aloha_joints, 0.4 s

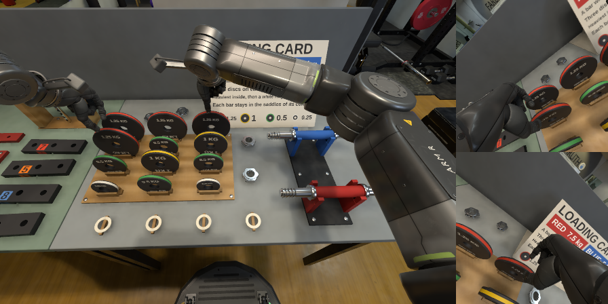R joints 94 8 -81 80 53 -86 70, 581 44 968, 0 0 -100, 100 0 0, 17, tips 15 24 125, 15 70 126, 6 44 74, -10 40 66, -22 39 60. L joints 103 72 -91 109 71 -66 41, 512 348 967, 0 0 -100, -100 0 0, 17, tips 15 -24 124, 16 -69 125, 6 -43 75, -10 -40 67, -22 -39 60. Torso joints 242. Base. Head -2 47. Camera 115 0 1324, 62 -2 -79, -3 -100 0
[1.798, 1.253, -1.596, 1.904, 1.236, -1.154, 0.723, 0.18, 0.015, -0.024, 0.124, 0.016, -0.069, 0.125, 0.006, -0.043, 0.075, -0.010, -0.040, 0.067, -0.022, -0.039, 0.060, 1.646, 0.144, -1.412, 1.399, 0.922, -1.506, 1.222, 0.18, 0.015, 0.024, 0.125, 0.015, 0.070, 0.126, 0.006, 0.044, 0.074, -0.010, 0.040, 0.066, -0.022, 0.039, 0.060, 0.242, 0.000, 0.000, 0.000, -0.032, 0.819]

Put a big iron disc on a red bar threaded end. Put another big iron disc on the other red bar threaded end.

[1.723, 1.258, -1.621, 1.922, 1.160, -1.079, 0.770, 0.10, 0.015, -0.030, 0.124, 0.015, -0.063, 0.125, 0.006, -0.044, 0.074, -0.010, -0.041, 0.066, -0.021, -0.039, 0.060, 1.584, 0.154, -1.442, 1.418, 0.864, -1.474, 1.260, 0.05, 0.015, 0.033, 0.125, 0.016, 0.060, 0.126, 0.006, 0.044, 0.074, -0.010, 0.040, 0.067, -0.021, 0.039, 0.060, 0.242, 0.000, 0.000, 0.000, -0.033, 0.819]
